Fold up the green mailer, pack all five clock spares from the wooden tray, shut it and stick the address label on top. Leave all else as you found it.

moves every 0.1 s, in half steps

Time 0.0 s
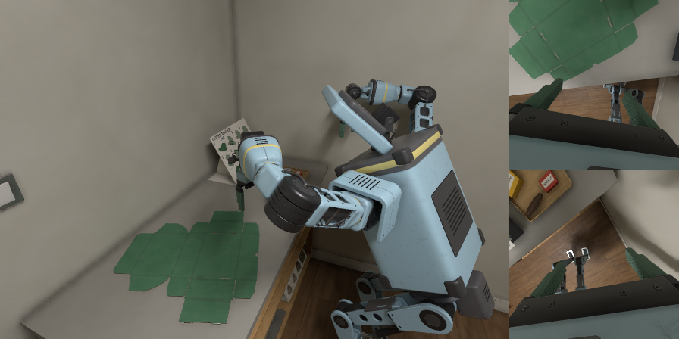C526 R618616590499600500571500570110e693569572 L497627448500600499571500570110e518579375

hold
R500494500 L500494500
R500480500e502480496 L500480500e505478498
R501462498502500501500e503462495 L501464498502500501500e508456497
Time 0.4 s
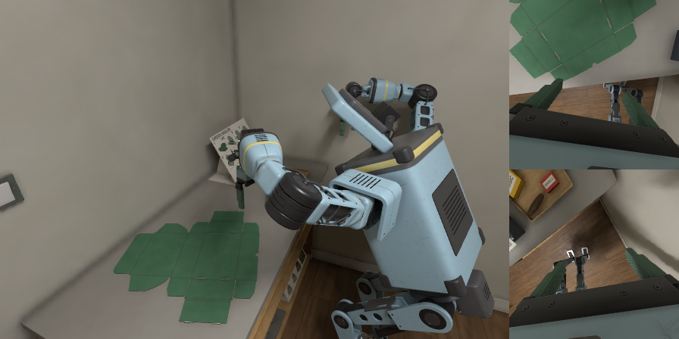C526 R618612590499600501571500570110e693567571 L497624448500600500571500570110e518577375

R501450498e502450492 L501450498e510444498
R503446499e500448491 L501444498e510442502
R500448500e500450491 L500448500e510444502
R500456500e499454493 L499458502e506450501
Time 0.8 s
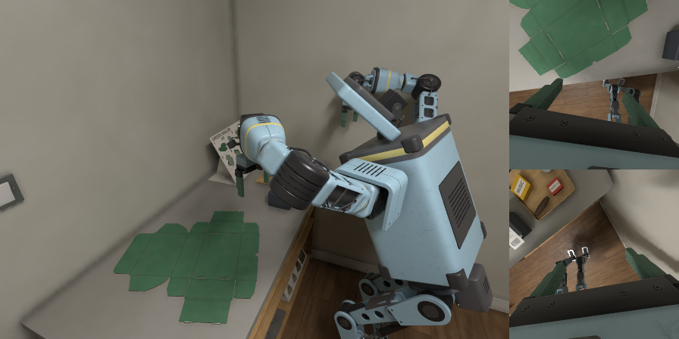C526 R619600590499600501571500570110e693556569 L497612448500600500571500570110e520565374

R500462500e499456493 L499462502e505452503
R499468502e498458495 L500466500e505454503
R499482502e498462499 L500480500e501458503
R497498501498500499500e497478501 L499496502498500499500
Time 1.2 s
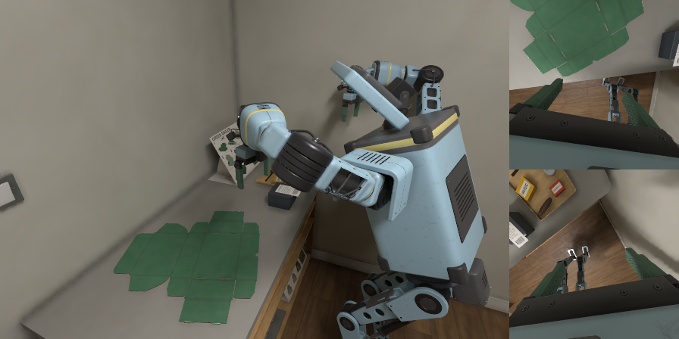C526 R619595590499600501571500570110e693546568 L497606448500600500571500570110e521555375

R497504501
hold
hold
hold
